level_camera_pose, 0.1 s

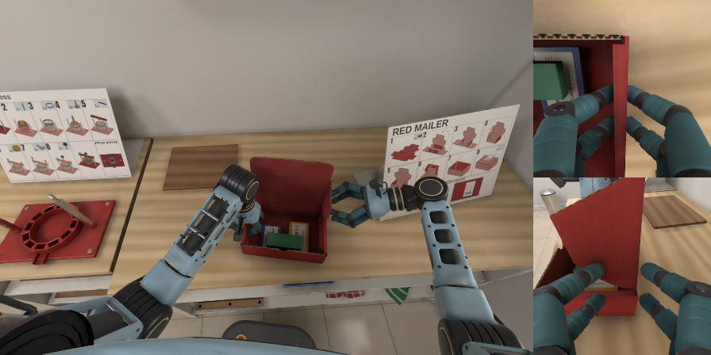R 185 565 314, -89 44 11, 12 0 99, 35, tips 18 -25 131, 19 26 131, -19 27 131, -19 -26 131. L -59 640 290, 0 100 0, -99 0 13, 2, tips 19 7 131, 19 -11 131, -19 -11 131, -19 8 130. Base. Head 6 54. Camera 688, 0 81 59, 100 0 0
R546641328411544511512500599035t500500500i500500500m500500500r500500500 L485660322500600500401500513002t500500500i500500500m500500500r500500500 B500500500 E500500

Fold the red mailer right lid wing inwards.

R538641331410542511512500599037t500498500 L485660322500600500401500512000t500473483i500538472m500538472r500465473
